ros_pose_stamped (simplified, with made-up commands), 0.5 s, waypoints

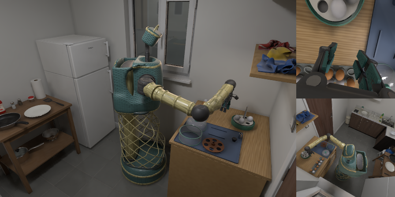R 764 -121 144, 0 1 -100, -57 -82 -1, 54. Base. Camera 319 -1563 956, -15 87 -47, 99 17 0
pose: {position: {x: 0.7641, y: -0.1206, z: 0.1437}, orientation: {x: -0.955, y: 0.296, z: 0.000, w: 0.007}}
gripper: {position: 0.0537}
base: {forward: 0.0000, left: 0.0000, turn_left: 0.000}

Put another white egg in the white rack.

pose: {position: {x: 0.6663, y: -0.0616, z: 0.1220}, orientation: {x: -0.983, y: -0.185, z: 0.002, w: 0.006}}
gripper: {position: 0.0477}
base: {forward: -0.0001, left: 0.0000, turn_left: 0.000}
